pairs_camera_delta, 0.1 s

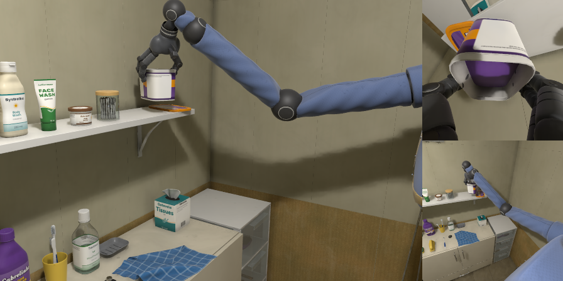R -206 -250 1385, -32 69 65, -86 9 -51, 96, tips 0 -63 177, 15 56 178, -15 56 178. Camera 717, 2 -98 -22

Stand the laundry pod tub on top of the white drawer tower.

position x=+33 y=-11 z=+45 rotation rx=+0.2 ry=-3.3 rz=-1.2 grip=-15 thumb thumb_x=+0 thumb_y=+18 thumb_z=+0 index index_x=+0 index_y=-16 index_z=-1 middle middle_x=+0 middle_y=-17 middle_z=-1
